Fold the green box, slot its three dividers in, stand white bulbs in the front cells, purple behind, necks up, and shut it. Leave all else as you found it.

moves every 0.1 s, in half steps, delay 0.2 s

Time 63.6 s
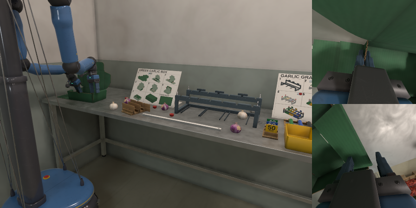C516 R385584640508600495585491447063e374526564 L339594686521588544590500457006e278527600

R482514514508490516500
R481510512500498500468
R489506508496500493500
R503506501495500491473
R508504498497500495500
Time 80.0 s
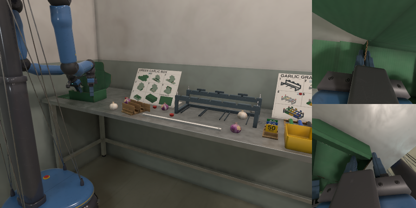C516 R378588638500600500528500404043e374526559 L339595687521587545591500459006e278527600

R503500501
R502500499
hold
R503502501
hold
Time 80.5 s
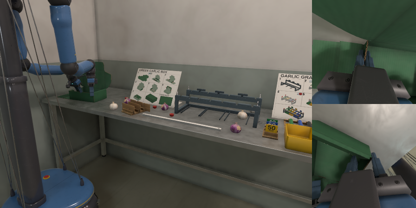C516 R378588638500600501527501404040e374526558 L339595687521587545591500458006e278527600

hold
R504502500497498499505
R504502498
R505502497497494499500
R505502497497490499500
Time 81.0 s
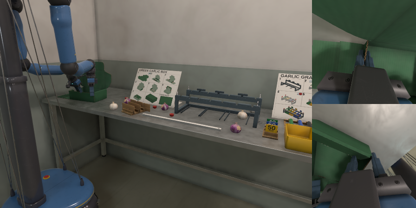C516 R379588637500600500528500404040e374526558 L339595687521587545591500458006e278527600

R506502499499486498500
R508504498500482500503
R506504499498478501500
R507502501498478501496
R506502503500484500500
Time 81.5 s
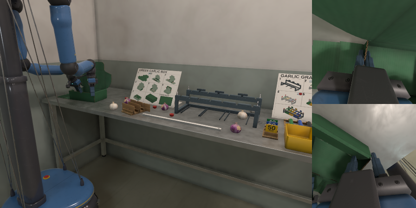C516 R380588637500600500542500409045e374526558 L339595687521587545591500458006e278527600

R506502503499492498493
R506502503499494498500
R507502505500492500495
R509502504500488500500
R507500505500482500496
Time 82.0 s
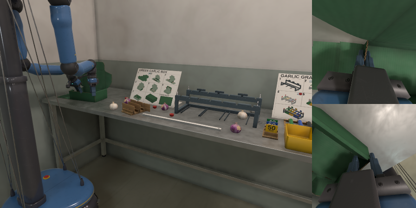C516 R381588637500600500551500414028e374526558 L339595687521587545591500458006e278527600

R507500505498474501500
R507502505498466501492
R506502506498462501500
R503502505496460502490
R501502506496456500500
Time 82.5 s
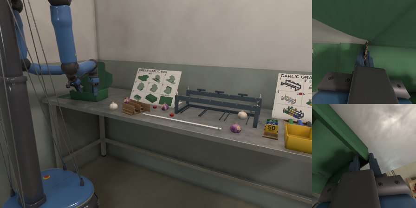C516 R384588639500600501571501430029e374526559 L339595687521587545591500458006e278527600

R499500507496454500500
R500500509496456500500
R500500509496460502500
R500500509498470501490
R498500508498480501490
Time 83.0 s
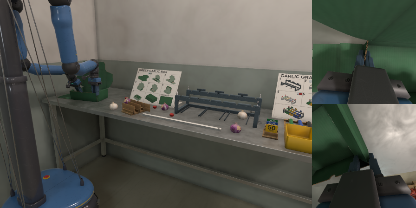C516 R385588640500600500589500455025e375526561 L339595687521587545591500458006e278527600

R497500506500488500490
R497500506500494500490
R497500506500498500490
R495500507500498500490
R496502509500498500490
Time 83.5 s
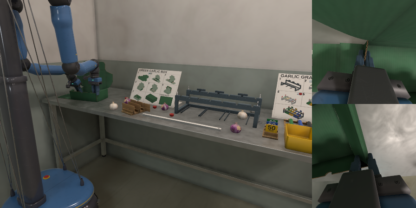C516 R385588640500600500592500461022e375526561 L339595687521587545591500458006e278527600

R497502508500500500490
hold
hold
hold
hold
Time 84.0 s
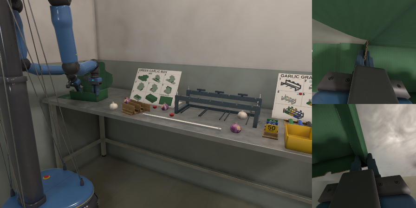C516 R386588640500600500592500461021e375526561 L339595687521587545591500458006e278527600

hold
L501514497495502503510
hold
R496500509
hold
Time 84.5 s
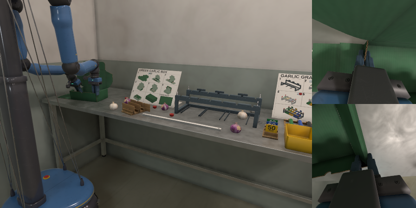C516 R386588640500600500592500461020e375526561 L339595687521587545591500458006e278527600

hold
R499502503497500499490 L501504502
L499500498498500501514
L499498498500500500500
L500498500
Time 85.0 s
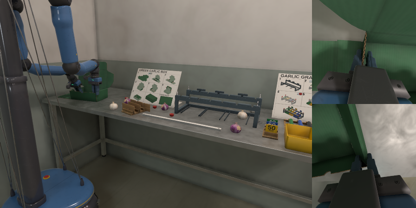C516 R385588641500600500592500462019e375526562 L339597687520588543591500458030e279527601

hold
L497488495
L492462484
L487444475497504504508
L485436472493512508500
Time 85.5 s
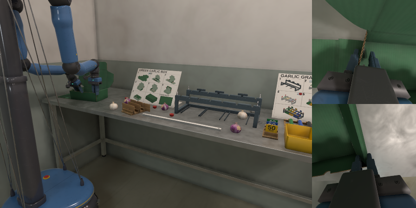C516 R385588641499600500592500462018e375526562 L338591685520588543590500457030e277527598

L487446475487524514518
L488464481479538525500
L488478486476548531526
L490484489475556529500
L492490493478560527506
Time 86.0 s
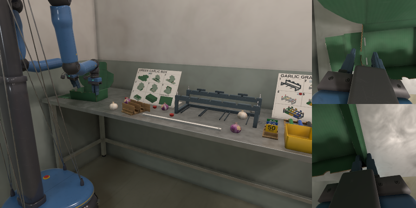C516 R385588641500600500592500461017e375526562 L334580679514596526575507434057e278527600

L493494495483564523500
L494496494486566516504
L495500496489568513500
L498504496491570509504
L499504498492568506500
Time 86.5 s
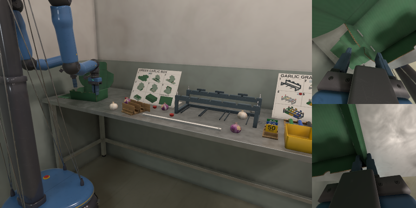C516 R385588641500600500592500461017e375526562 L333579677504600505522504402067e284526609

L498504496492562506503
L499502498494554506500
L499502498496538505500
L499500498498516501500
hold
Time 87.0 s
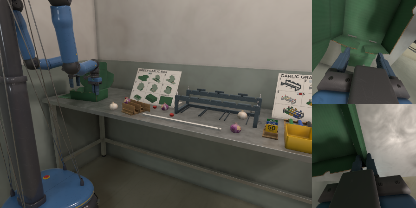C516 R385588641500600500592500461016e375526562 L332580677499600498469498405074e287525613

L498500501500500500500
hold
hold
L504504507504502498497
L507510512505502497500
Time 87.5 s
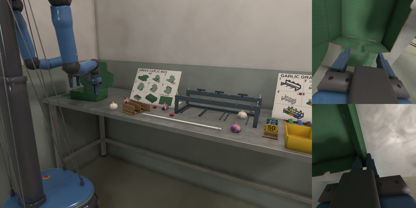C516 R385588641500600500592500461016e375526562 L332580677499600498467497406074e287525613

L505514509
R500500500499500498510 L502516504
R502502499499500498505 L501512502
R503502501500500500510 L500508500500500500494
R500500500500496500500 L500508500
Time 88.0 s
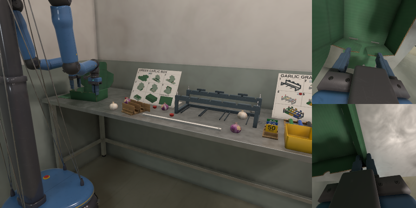C516 R385588641500600500592500461023e375526562 L333583678500600500466500406071e287525613

R497498504499490498505 L500510500500500500496
R497496506499492498500 L499512498
R497494511500496500512 L499514498500500500496
R499494514 L499516498
R502496517 L499516498498500501497
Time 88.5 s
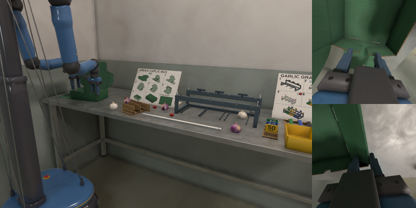C516 R385587642500600500594500466034e375526563 L333584679500600501466501406057e287525613

R504498516
R504500516 L499516498
R505500513
R504500512
hold
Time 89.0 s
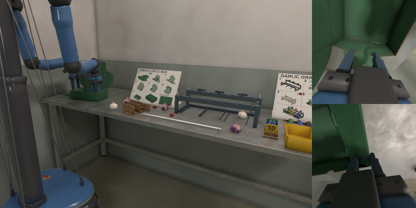C516 R385586645500600500594500466034e375525566 L333584679500600501467501406053e287525613

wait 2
R503502505500500500496 L499518498498502501497
R506502506501498502490 L499520498
R506504503
R507506501500500500484
R507506501
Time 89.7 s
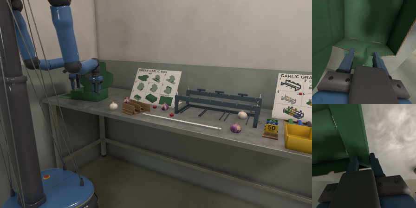C516 R386586646500600500594500467034e376525567 L333584679501600502466502406048e287525613

R505506502498500501490
R505506502
R505504502500500500497
hold
hold
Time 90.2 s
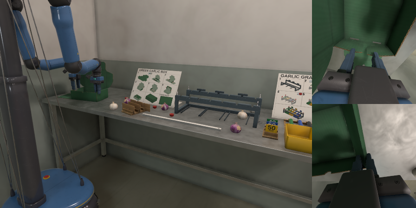C516 R388586645500600500595500467014e376525567 L333584679501600502466502406049e287525613

R503504501500500500493
R503504501500500500493
R501504502500502500494
R501504502500502500494
R501504502500500500495
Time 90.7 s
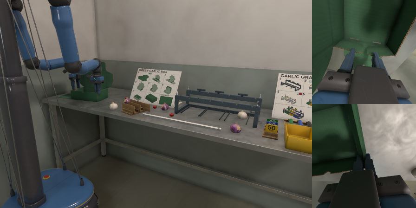C516 R388586645500600500595500468011e376525567 L333584679501600502466502406049e287525613

hold
hold
hold
hold
hold
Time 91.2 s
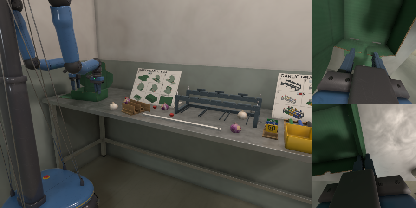C516 R388586645499600500595501468011e376525567 L333584679501600502466502406049e287525613

hold
R501506502
R501510502
R501514502
R501518502
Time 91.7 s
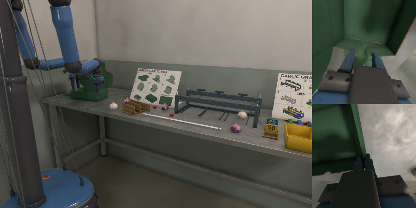C516 R388586645500600500595500468011e376525567 L333584679501600502466502406049e287525613

R501522502
R501526502
R501530502
R501534502
hold
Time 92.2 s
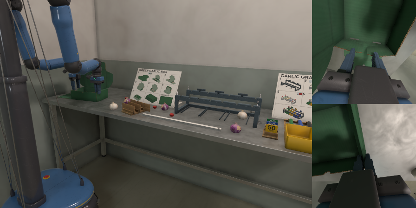C516 R388587645500600500595500468010e376525567 L333584679501600502466502406049e287525613

hold
hold
hold
hold
hold
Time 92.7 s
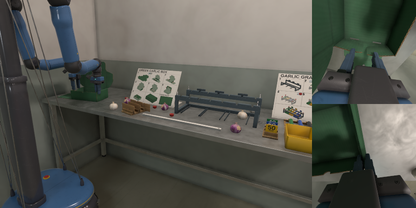C516 R388587645500600500595500468010e376525567 L333584679501600502466502406049e287525613

R501534502500502500507
R501538502
R501540502
R501542502
R501542502
